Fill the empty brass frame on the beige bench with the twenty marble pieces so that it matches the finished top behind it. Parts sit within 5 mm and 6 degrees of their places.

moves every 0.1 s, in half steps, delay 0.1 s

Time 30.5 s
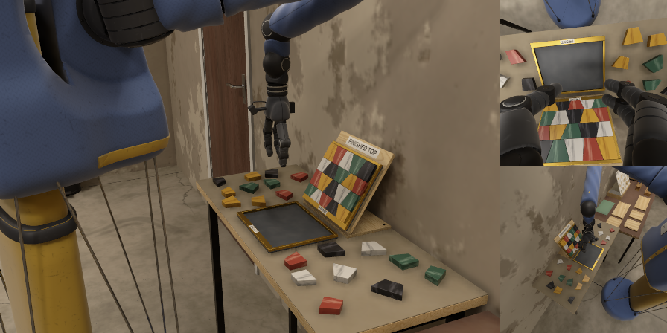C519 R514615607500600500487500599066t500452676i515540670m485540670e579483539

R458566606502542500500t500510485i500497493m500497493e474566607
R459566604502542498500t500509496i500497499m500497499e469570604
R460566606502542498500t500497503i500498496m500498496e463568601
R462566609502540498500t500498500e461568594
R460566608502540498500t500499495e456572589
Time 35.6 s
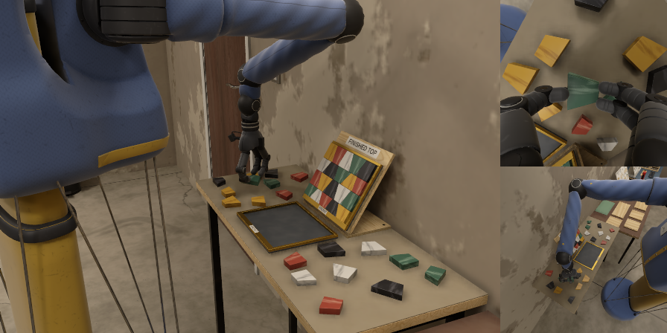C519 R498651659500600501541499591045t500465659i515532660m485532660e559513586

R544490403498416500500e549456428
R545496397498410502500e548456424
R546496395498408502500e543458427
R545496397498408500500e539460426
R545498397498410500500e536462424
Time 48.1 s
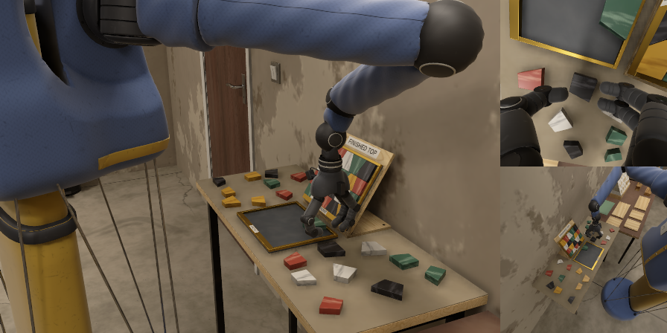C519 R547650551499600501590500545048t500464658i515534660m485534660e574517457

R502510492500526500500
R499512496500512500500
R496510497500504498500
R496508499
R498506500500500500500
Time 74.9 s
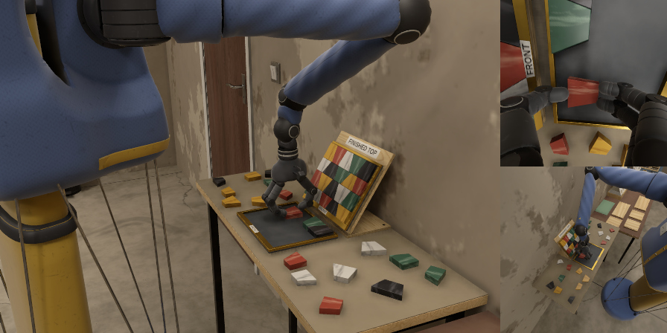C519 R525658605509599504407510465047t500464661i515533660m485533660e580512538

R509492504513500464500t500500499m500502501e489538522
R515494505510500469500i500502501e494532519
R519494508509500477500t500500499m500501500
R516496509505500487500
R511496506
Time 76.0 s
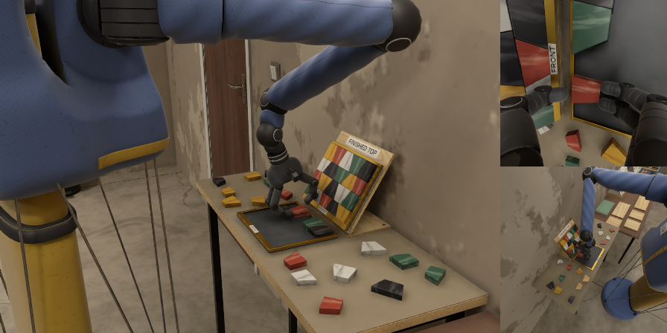C519 R531657607531594512411533467049t500464660i515536661m485536661e579516541

R483470482491508527500i500499499m500499499
R497472475492516529500
R511476457496534530500
R519482436496552528500e518490381
R523488415498568522500e512496372
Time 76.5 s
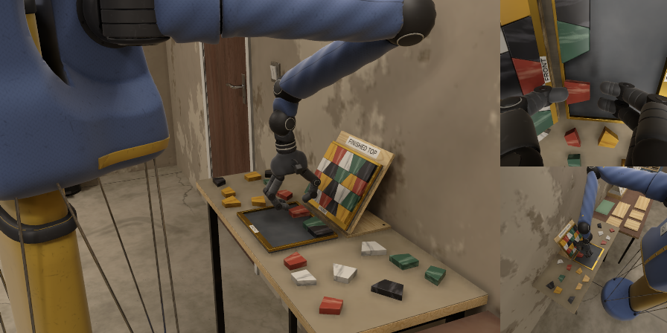C519 R529651599508600503402509484048t500464659i515535661m485535660e583512521

R524492403499580514500e505502366
R523496395498584508500e499506363
R523496395499584504500e490506367
R525498397500584500500e486502369
R523498396500584500500
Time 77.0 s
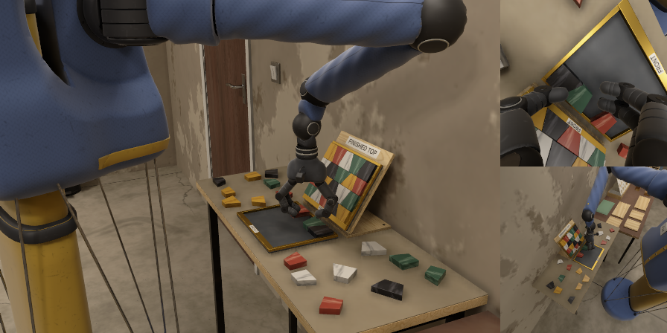C519 R536650572500600501416499554048t500464659i515535661m485535660e582512486

R523498396498584500500
R525496395498584500500
R525498397500584500500e457496369
R523498396500584500500
R523496396500584500500
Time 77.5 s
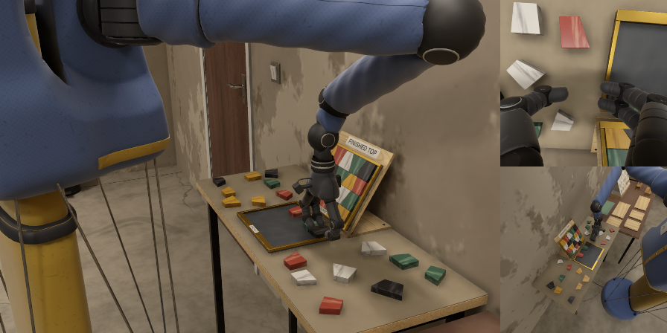C519 R543650545500600501479499598048t500464659i515535661m485535660e572512451

R523498398498582500500
R520500412498570500500
R516502432500556500500
R509506455500538500500e469492451
R506510473498522500500e486494477
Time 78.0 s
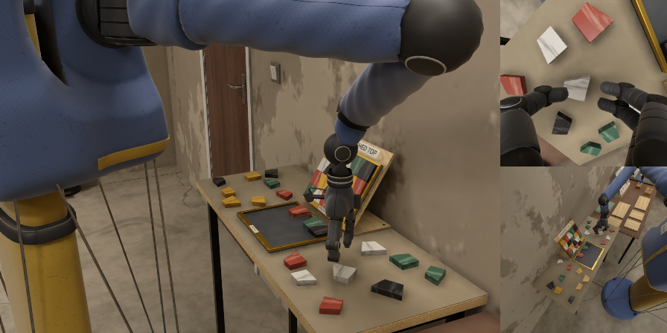C519 R549651522500600501542499591048t500464659i515535661m485535660e559511427

R502510488498510498500
R499512496
R498510500
R498506500500500500500
hold
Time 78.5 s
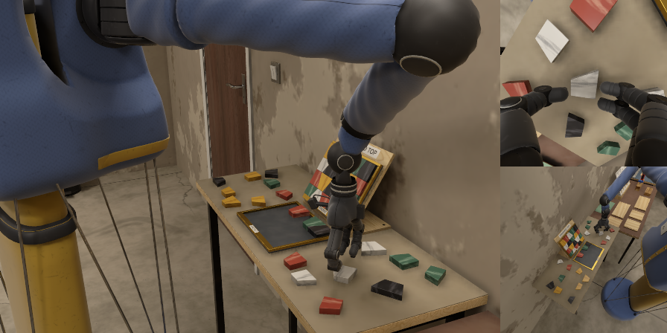C519 R550654519500600500548500587048t500464659i515535661m485535660e559511427

R496498501
hold
hold
R498512500
R500526500
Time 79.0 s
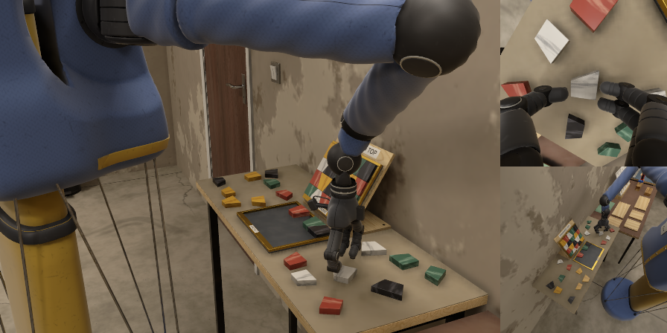C519 R550654519500600500549500587048t500464659i515535661m485535660e559512427

R498530502
R498524502t500503500i500496500m500496500
R498516500t500504500i500495500m500495500
R498506500
Rt500501500i500498499m500499499
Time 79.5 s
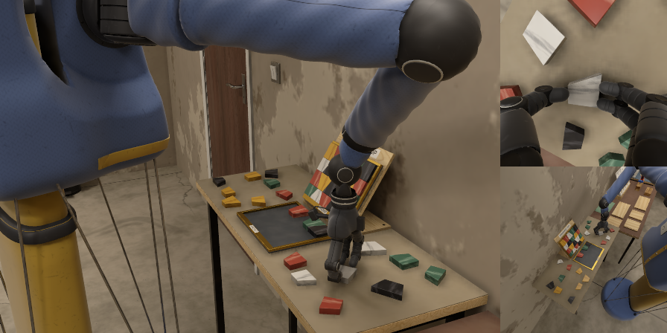C519 R550661519500600500549500587045t500465659i515533660m485532660e561514430

R496502499t500502499i500498499m500498499
hold
hold
R496496499
R496490499
R496480501
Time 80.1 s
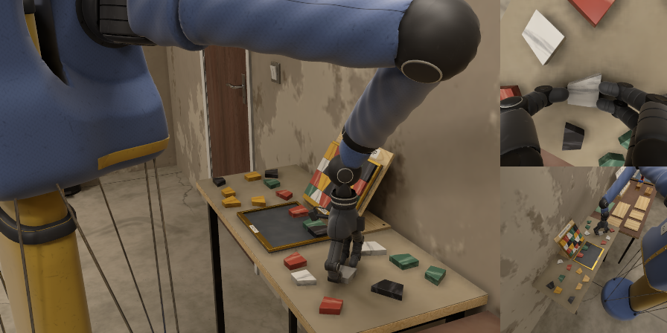C519 R550661519500600500549500587045t500465659i515532660m485532660e560514429

R497468504t500503499i500497499m500497499
R496460509500492500500
R492458521500482500500t500504498
R486464540500464500500i500496499m500496499e518490530
R482472558498448500500t500505498
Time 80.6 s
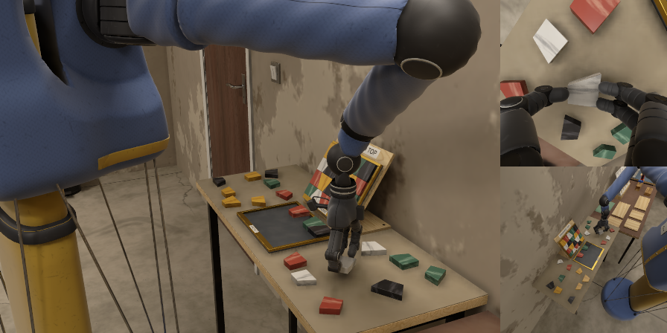C519 R549653522500600501540499592045t500465659i515532660m485532660e561511430

R479480575498432500500m500495499
R474488587500422500500t500506497i500495498
R474494591500416500500t500507497m500494498e547504601
R474496591500416500500i500494498e545498609
R474496591500416500500
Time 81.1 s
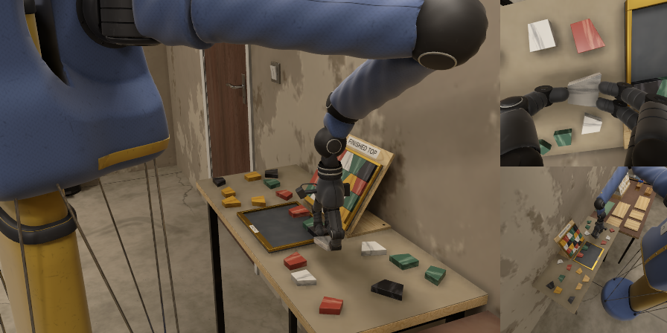C519 R543650543500600500473500596045t500465659i515532660m485532660e574512456

R472496590500416500500
R472496590500418500500t500509496i500493497m500493497e530500606
R474496591500418500500
R474496591500416500500
R474496591502416500500t500510496i500492497m500491497e512498604
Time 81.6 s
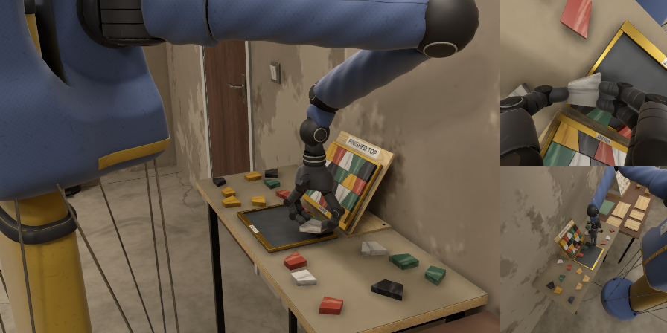C519 R537650567500600500413500550045t500465659i515532660m485532660e582512487

R474496591502418500500
R474496589500420500500t500511496i500491497
R477498575500430500500
R480502559502444500500t500512494i500490496m500490496e497496567
R486504538502462498500e498496542
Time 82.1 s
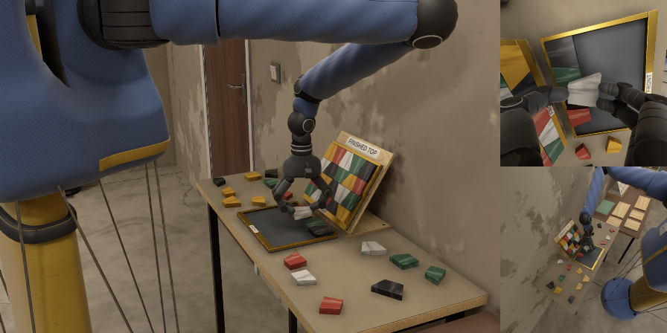C519 R531650590499600500402499481044t500465659i515532660m485532660e583511513

R491504525500478498500e496508528
R494508511500490500500e498512508
R497510504502496500500
R500506502
R498504502
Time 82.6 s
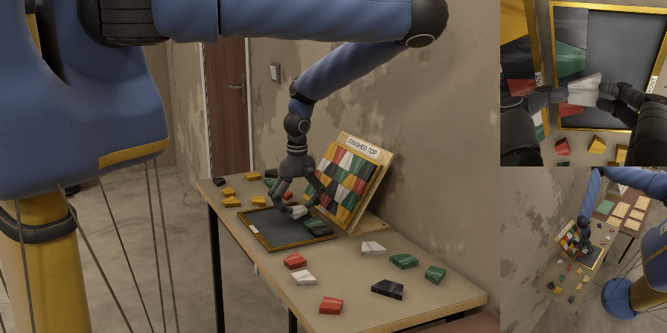C519 R530653594500600501406500466045t500465659i515532660m485532660e583513517

R498500502500500500500
R498498500
hold
hold
R498506500
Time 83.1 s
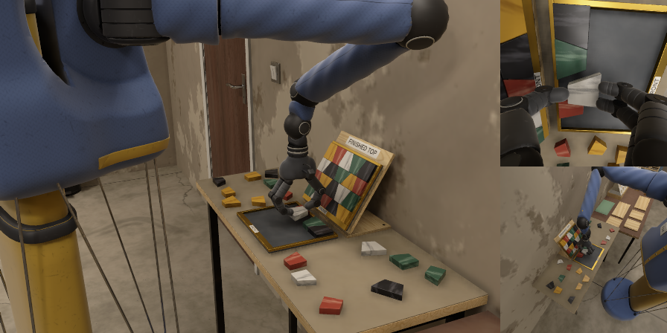C519 R530654594499600501406500466045t500465659i515532660m485532660e583513517

R498516500
R498520500498502500500
R496518501
R496514501
R498506500
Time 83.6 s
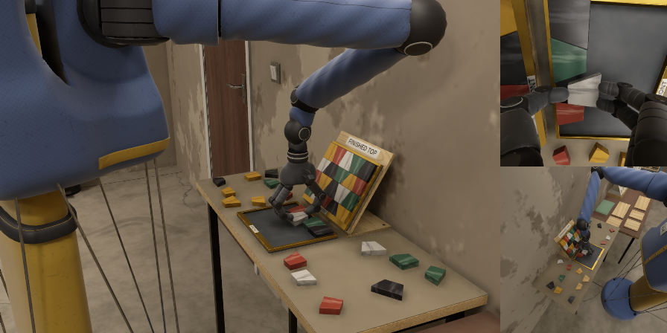C519 R530659594499600500406499466045t500465659i515532660m485532660e583517518

R498500500
hold
hold
Rt500510496i500493498m500492498
R498496500501500496500t500503499i500497499m500497499
R494494499505498485500t500499501i500501500m500501500
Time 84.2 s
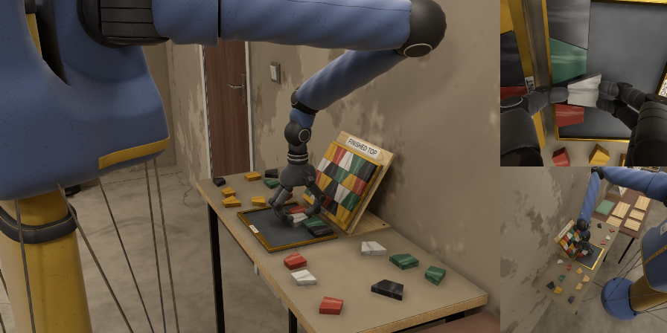C519 R530659594500600500406500466045t500465659i515532660m485532660e583517518

R494490501510498471500t500499502i500502500m500502500
R498490502513498464500e496500538
R507492506513500464500t500499501i500503502m500503502
R514492509510500469500t500500499
R517494507506500479500
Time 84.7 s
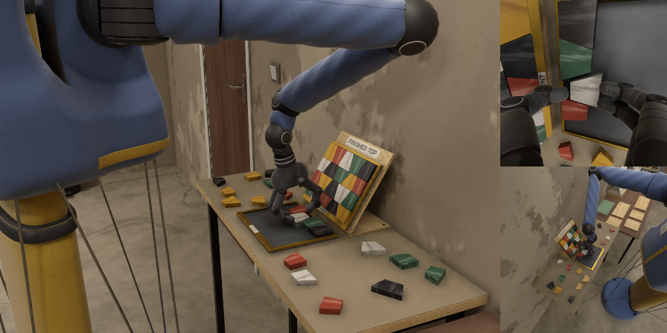C519 R532657595527596510410529467049t500464661i515535661m485535661e581517528

R517496507504500489500
R513498505
hold
hold
R498496502
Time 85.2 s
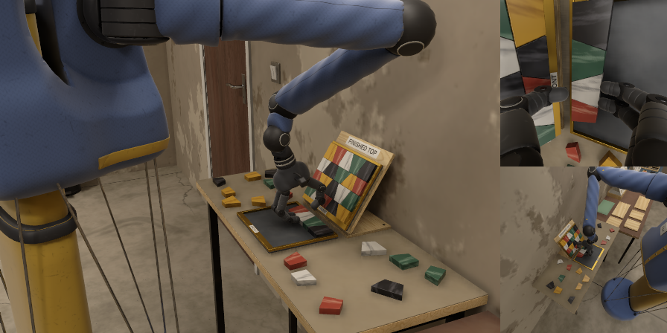C519 R535657597531594512411533468049t500464660i515535662m485535662e581518529

hold
Rm500500499
Ri500500499
R490492498497500504500
R477482493493500515500
R472474496489496524500i500499499
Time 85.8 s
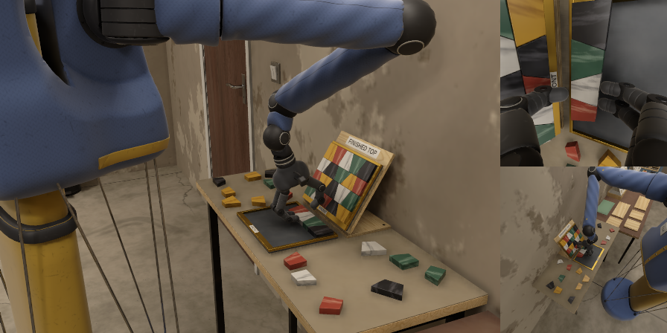C519 R533656596527596510410529467049t500464660i515535661m485535661e582516528

R482470509489488526500
R486474530487474526500
R483478554485458525500e500472520
R475486574485440522500e495476554
R468490587491424514500e484486578
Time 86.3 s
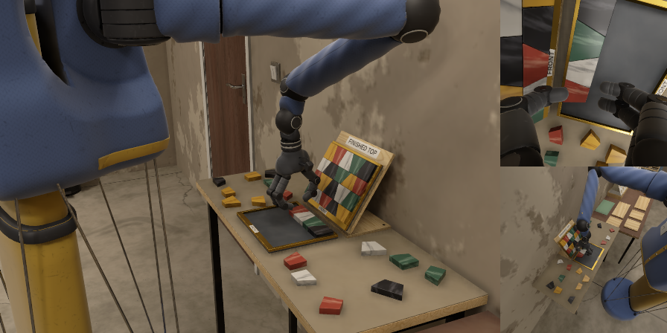C519 R528650606504600502421504438049t500464660i515535660m485535661e582509531

R465494595494416509500e479490592
R462494596497416504500e474486601
R463496594500416502500
R463496594502416500500
R463498594502416500500
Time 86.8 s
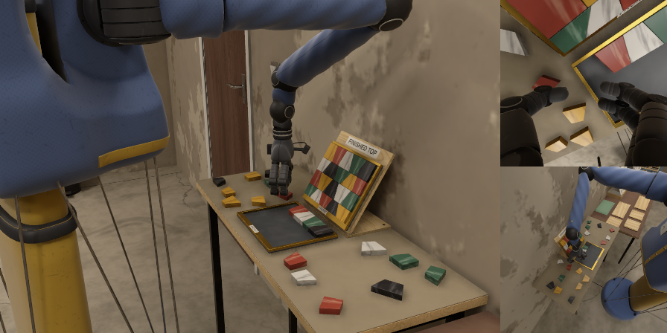C519 R519650631499600500487499401049t500464660i515535660m485535661e574506558

R463498594502414500500e456478599
R464498597502414498500
R465496595502416498500
R463496594500416500500
R463496594500416500500e437478591
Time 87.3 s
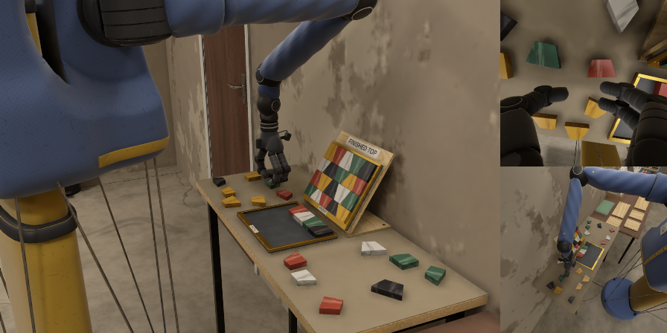C519 R510650657499600499562500422049t500464660i515535660m485535661e560500585

R463498594502416500500e431474590
R463498594502416500500e428480585
R465496595502414498500
R463496594502414500500
R466496587500422500500
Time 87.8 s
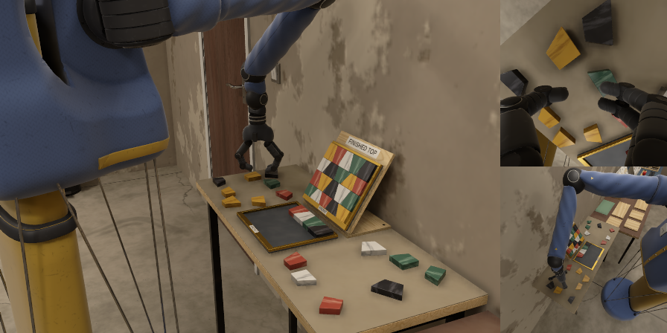C519 R501650682499600500599501489049t500464660i515535660m485535661e540493608

R471500574500436498500
R479504553502454498500e458518536
R485508532502470500500e487530514
R493512515502484500500e499532504
R496512507502492500500
